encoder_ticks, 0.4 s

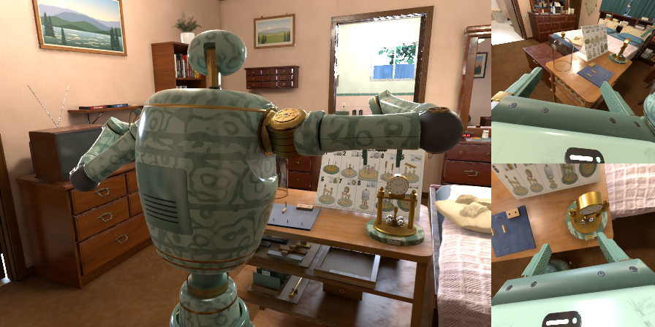R joints 124 85 -108 125 -121 86 5, 452 -371 287, 44 8 -89, 20 -98 1, 86. L joints -38 35 78 123 -79 90 -85, 277 454 332, 77 -59 -26, -63 -77 -11, 110. Torso joints 322. Base. Camera -656 -623 537, 79 57 -23, 58 -82 -2
3462,3010,823,3465,667,3032,2101,86,1617,2441,2933,3443,1153,3077,1076,110,322,0,0,2048

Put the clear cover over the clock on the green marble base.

3462,3004,824,3466,665,3035,2107,86,1617,2443,2930,3434,1154,3079,1069,110,322,1,9,2055
